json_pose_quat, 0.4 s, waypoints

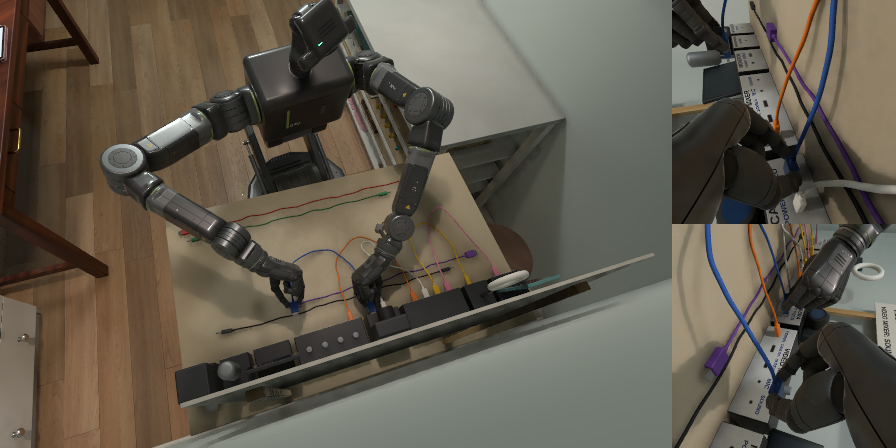R 642 -264 84, 77 -12 -63, 17 99 1, 6, tips 16 33 124, 16 63 125, 7 45 62, -10 43 56, -22 42 51. L 716 -71 35, 76 -13 -63, 15 99 -2, 7, tips 15 -32 124, 15 -61 126, 7 -45 62, -10 -43 56, -22 -42 51. Base. Camera 858 -300 997, -37 23 -90, 42 90 6
{"right": {"position": [0.642, -0.264, 0.084], "rotation": [0.431, 0.078, 0.899, -0.029], "gripper": 0.006, "thumb": [0.016, 0.033, 0.124], "index": [0.016, 0.063, 0.125], "middle": [0.007, 0.045, 0.062], "ring": [-0.010, 0.043, 0.056], "little": [-0.022, 0.042, 0.051]}, "left": {"position": [0.716, -0.071, 0.035], "rotation": [0.427, 0.065, 0.901, -0.041], "gripper": 0.007, "thumb": [0.015, -0.032, 0.124], "index": [0.015, -0.061, 0.126], "middle": [0.007, -0.045, 0.062], "ring": [-0.010, -0.043, 0.056], "little": [-0.022, -0.042, 0.051]}, "base": [0.000, 0.000, 0.000]}

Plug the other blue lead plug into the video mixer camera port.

{"right": {"position": [0.643, -0.263, 0.085], "rotation": [0.431, 0.078, 0.898, -0.029], "gripper": 0.000, "thumb": [0.016, 0.043, 0.121], "index": [0.017, 0.052, 0.122], "ring": [-0.011, 0.043, 0.056]}, "left": {"position": [0.720, -0.070, 0.036], "rotation": [0.428, 0.065, 0.900, -0.042], "gripper": 0.000, "thumb": [0.017, -0.054, 0.116], "index": [0.019, -0.038, 0.117], "ring": [-0.010, -0.043, 0.057]}}
